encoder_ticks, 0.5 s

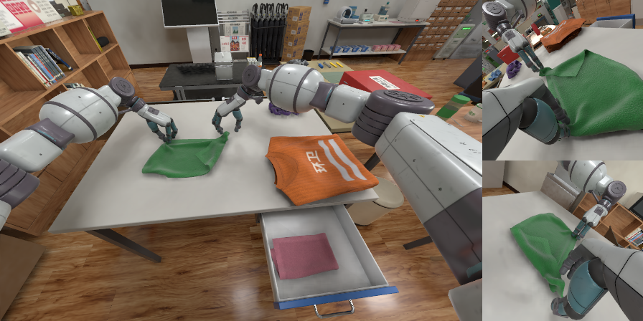R joints 110 26 -86 67 114 -63 -60, 851 -10 868, 0 2 -100, -3 100 2, 52, tips 21 22 153, 30 94 154, 6 95 154. L joints 99 40 -68 59 108 -82 -80, 850 289 834, 0 1 -100, 7 100 1, 0, tips 21 -45 154, 30 -66 156, 5 -65 154. Torso joints 402. Base. Head -6 49. Camera 225 -8 1350, 66 -6 -75, -10 -100 0
3295,2343,1068,2806,3345,1326,1363,52,21,22,153,30,94,154,6,95,154,3173,2501,1280,2720,3276,1115,1133,0,21,-45,154,30,-66,156,5,-65,154,402,0,0,2048,1984,2603

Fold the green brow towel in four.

3327,2383,1061,2903,3312,1376,1509,52,21,22,153,30,94,154,6,95,154,3173,2501,1280,2721,3276,1115,1134,0,25,-77,141,29,-43,146,7,-56,150,402,0,0,2048,1984,2604
